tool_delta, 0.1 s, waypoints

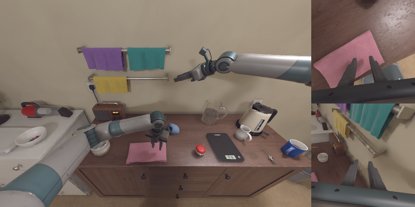R 136 240 607, -60 51 61, 64 -14 75, 30. L 8 621 391, 0 100 6, 94 2 -34, 38. Base. Head 0 35. Camera 802, 0 58 82, 100 0 0

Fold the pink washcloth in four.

R593540511497509518500 L522544511499493465500 B500500500 E499500
